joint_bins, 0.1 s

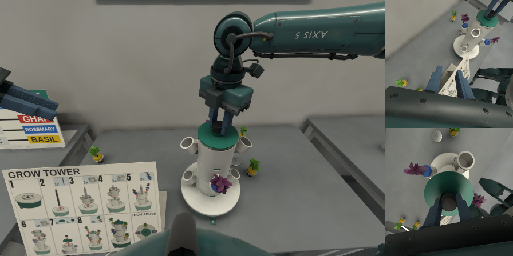R joints 118 30 -103 105 -66 85 122, 413 -88 368, 0 1 -100, -77 -63 -1, 30. L joints 73 85 -46 114 122 -79 151, 397 290 444, 30 -60 -74, -89 -46 1, 30. Torso joints 430. Base. Camera 113 -4 626, 75 -4 -66, -5 -100 0

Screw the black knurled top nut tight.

132 127 123 128 130 125 169 58 128 128 128 128 128 128 127 69 128 128 128 128
